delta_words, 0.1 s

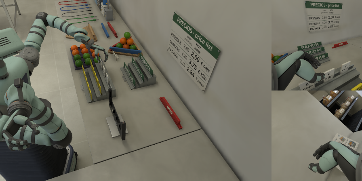R -251 455 279, 87 -11 -48, -48 5 -88, 23, tips 13 22 104, 18 57 105, 3 58 105. L -179 761 1040, 23 77 -60, -94 0 -35, 24, tips 13 -21 105, 18 -58 106, 3 -58 105. Base. Camera 922, 3 70 71, 100 -5 0

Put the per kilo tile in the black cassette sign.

R right 0 open 1t500500501i500500501m500500500 L right 3 down 6 near 6 close 6t500494500i500506500m500505500 B500500500
